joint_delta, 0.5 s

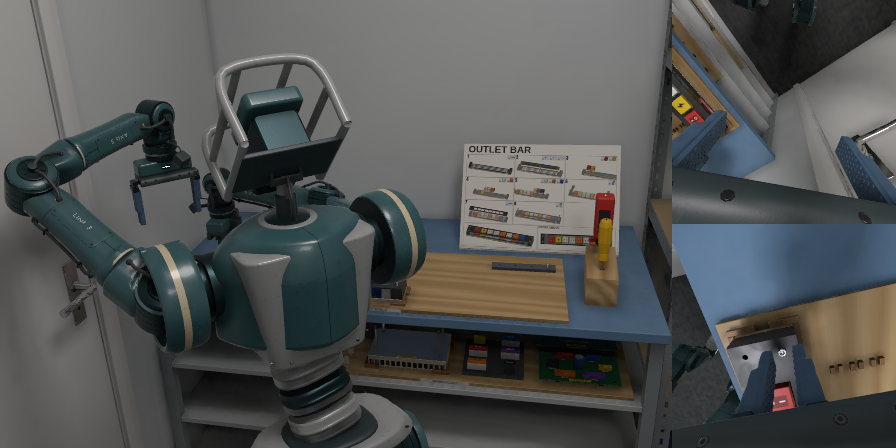R joints 82 6 -72 45 -108 96 -10, 610 -78 79, 1 0 -100, 73 -69 0, 19. L joints 128 30 -97 96 -56 98 -114, 404 104 315, 0 0 -100, 0 100 0, 110. Torso joints 383. Base. Camera -1005 458 836, 82 -44 -38, -49 -87 -6

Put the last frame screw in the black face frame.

R447753527836539547572500 B500500500
